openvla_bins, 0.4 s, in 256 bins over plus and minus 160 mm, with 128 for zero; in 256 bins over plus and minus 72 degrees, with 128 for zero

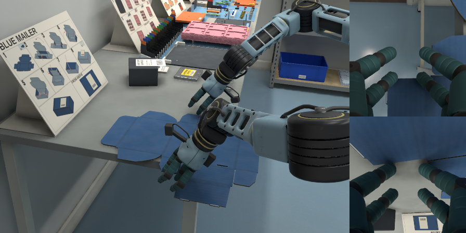R 79 -38 1286, -51 61 61, -46 40 -79, 26, tips 19 -21 131, 19 21 131, -19 21 131, -19 -21 131. L -11 150 944, -54 67 50, 23 -45 86, 26, tips 19 21 131, 19 -21 131, -19 -21 131, -19 20 131. Base. Camera 592, 4 -88 -47

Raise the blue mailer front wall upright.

132 119 105 128 118 127 219 128 110 128 128 145 126 128 144 128 128 113 128 115 109 121 164 109 106 68 128 129 128 128 127 128 128 127 128 128 129 128 128 128 128
